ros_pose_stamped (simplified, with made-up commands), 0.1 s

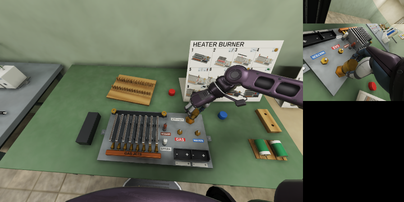R 402 -171 89, 0 0 -100, -25 97 0, 35, tips 12 19 106, 21 67 106, 3 66 105, -9 34 56, -18 33 50. Base. Camera 124 2 533, 59 4 -81, 6 -100 0
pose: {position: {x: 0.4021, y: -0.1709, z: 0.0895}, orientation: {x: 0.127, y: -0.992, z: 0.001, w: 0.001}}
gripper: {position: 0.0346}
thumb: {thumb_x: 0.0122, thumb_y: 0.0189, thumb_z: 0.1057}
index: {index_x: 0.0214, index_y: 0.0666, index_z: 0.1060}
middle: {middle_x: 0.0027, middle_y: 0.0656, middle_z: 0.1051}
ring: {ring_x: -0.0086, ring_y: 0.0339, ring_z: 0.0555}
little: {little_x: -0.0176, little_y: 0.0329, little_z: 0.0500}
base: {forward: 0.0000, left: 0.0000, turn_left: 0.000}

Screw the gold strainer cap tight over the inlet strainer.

pose: {position: {x: 0.4026, y: -0.1710, z: 0.0860}, orientation: {x: 0.131, y: -0.991, z: 0.005, w: 0.002}}
gripper: {position: 0.0197}
thumb: {thumb_x: 0.0123, thumb_y: 0.0309, thumb_z: 0.1032}
index: {index_x: 0.0204, index_y: 0.0611, index_z: 0.1055}
middle: {middle_x: 0.0029, middle_y: 0.0596, middle_z: 0.1032}
ring: {ring_x: -0.0087, ring_y: 0.0344, ring_z: 0.0552}
little: {little_x: -0.0173, little_y: 0.0329, little_z: 0.0499}
base: {forward: -0.0001, left: -0.0001, turn_left: 0.000}
